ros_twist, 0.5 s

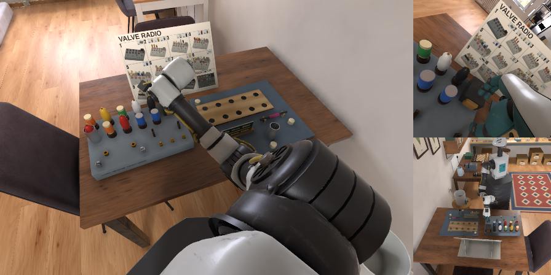R 522 -402 150, 0 1 -100, 91 -43 0, 53, tips 15 12 124, 24 81 125, 6 81 126, -10 40 66, -22 39 60. Base. Head -49 53. Camera 55 -60 698, 37 -46 -81, -75 -66 2

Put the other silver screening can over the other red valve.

twist: {linear: {x: -0.075, y: -0.143, z: -0.023}, angular: {x: -0.01, y: 0.00, z: -0.53}}
gripper: {position: 0.053}
thumb: {thumb_x: 0.000, thumb_y: 0.000, thumb_z: 0.000}
index: {index_x: 0.000, index_y: 0.000, index_z: 0.000}
middle: {middle_x: 0.000, middle_y: 0.000, middle_z: 0.000}
ring: {ring_x: 0.000, ring_y: 0.000, ring_z: 0.000}
little: {little_x: 0.000, little_y: 0.000, little_z: 0.000}
cmd_vel: {linear: {x: 0.000, y: 0.000}, angular: {z: 0.000}}
head: {pan: 0.00, tilt: 0.00}
